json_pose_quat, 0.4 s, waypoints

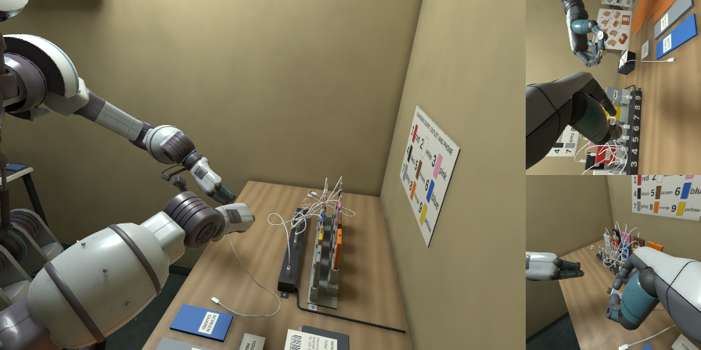R 587 -133 236, -21 59 -78, 94 34 0, 2, tips 24 42 133, 27 73 135, 9 56 79. L 600 52 201, 64 9 -76, -33 93 -17, 10, tips 21 -36 153, 24 -80 155, 9 -54 93. Base. Camera 610 -799 718, 10 89 -44, 99 -10 2
{"right": {"position": [0.587, -0.133, 0.236], "rotation": [0.272, -0.541, -0.772, -0.193], "gripper": 0.002, "thumb": [0.024, 0.042, 0.133], "index": [0.027, 0.073, 0.135], "middle": [0.009, 0.056, 0.079]}, "left": {"position": [0.600, 0.052, 0.201], "rotation": [0.344, -0.190, 0.919, -0.021], "gripper": 0.010, "thumb": [0.021, -0.036, 0.153], "index": [0.024, -0.080, 0.155], "middle": [0.009, -0.054, 0.093]}, "base": [0.000, 0.000, 0.000]}

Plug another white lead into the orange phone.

{"right": {"position": [0.598, -0.137, 0.316], "rotation": [0.383, -0.571, -0.633, -0.355], "gripper": 0.000, "thumb": [0.025, 0.048, 0.130], "index": [0.028, 0.066, 0.132]}, "left": {"rotation": [0.344, -0.190, 0.919, -0.020], "gripper": 0.011, "thumb": [0.021, -0.036, 0.154], "middle": [0.009, -0.054, 0.092]}}
